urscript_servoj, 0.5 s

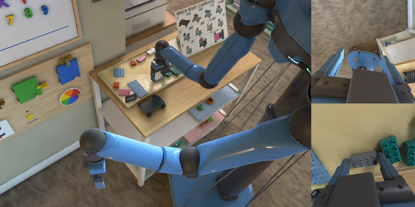R joints 57 6 86 0 -92 7, 295 -542 30, 0 0 -100, -90 -44 0, 73. L joints -11 40 75 0 -115 11, 635 110 261, 0 0 -100, 0 -100 0, 94. Torso joints 736. Base. Camera 568 489 1155, -16 -59 -79, -98 15 8
servoj([0.9895, 0.0988, 1.4958, 0.0013, -1.5973, 0.1271]) # right
rq_move(57) # right
servoj([-0.1869, 0.6965, 1.3065, 0.0000, -2.0031, 0.1868]) # left
rq_move(0) # left
set_torso([0.736])
set_base([0.000, 0.000, 0.0000])

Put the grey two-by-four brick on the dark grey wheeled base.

servoj([0.9897, 0.1019, 1.4756, 0.0009, -1.5820, 0.1272]) # right
rq_move(190) # right
set_base([0.000, 0.000, 0.0003])
